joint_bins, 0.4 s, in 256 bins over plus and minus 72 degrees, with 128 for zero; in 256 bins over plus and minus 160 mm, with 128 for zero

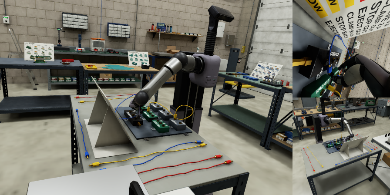R joints 110 42 -43 69 -14 -79 74, 154 -535 82, -43 62 -66, -83 -56 0, 11, tips 12 23 105, 12 56 106, 6 36 63, -8 34 56. Torso joints 827. Base. Camera 1202 -959 503, -87 39 -29, 38 92 8

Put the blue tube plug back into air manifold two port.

122 129 132 125 129 130 130 34 128 128 128 128 128 128 128 128 128 128 128 128 128 128 128 128
